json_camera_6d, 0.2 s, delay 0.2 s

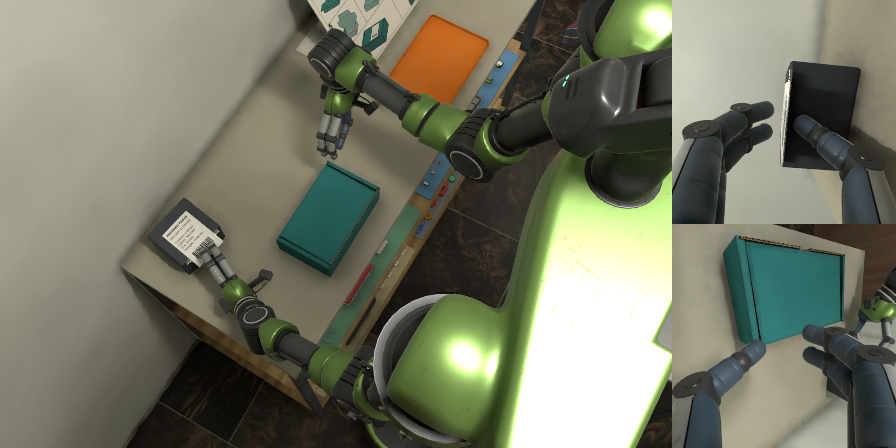R -3 -167 1547, -12 85 52, -44 42 -79, 33, tips 0 -25 145, 12 25 147, -12 25 147. L -271 64 1544, -57 -76 32, 5 36 93, 18, tips 0 18 146, 12 -17 147, -12 -17 146. Base. Camera 2325, -5 -36 -93
{"right": {"position": [-0.003, -0.167, 1.547], "rotation": [0.891, 0.325, -0.317, -0.437, 0.423, -0.794], "gripper": 0.033, "thumb": [0.000, -0.025, 0.145], "index": [0.012, 0.025, 0.147], "middle": [-0.012, 0.025, 0.147]}, "left": {"position": [-0.271, 0.064, 1.544], "rotation": [0.819, -0.549, 0.168, 0.047, 0.355, 0.934], "gripper": 0.018, "thumb": [0.000, 0.018, 0.146], "index": [0.012, -0.017, 0.147], "middle": [-0.012, -0.017, 0.146]}, "base": [0.000, 0.000, 0.000]}

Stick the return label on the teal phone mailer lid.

{"right": {"position": [-0.003, -0.167, 1.547], "rotation": [0.891, 0.325, -0.317, -0.437, 0.423, -0.794], "gripper": 0.033, "thumb": [0.000, -0.026, 0.145], "index": [0.012, 0.025, 0.147], "middle": [-0.012, 0.024, 0.147]}, "left": {"position": [-0.273, 0.063, 1.545], "rotation": [0.819, -0.549, 0.168, 0.049, 0.358, 0.933], "gripper": 0.009, "thumb": [0.000, 0.013, 0.144], "index": [0.012, -0.014, 0.146], "middle": [-0.012, -0.014, 0.146]}, "base": [0.000, 0.000, 0.000]}
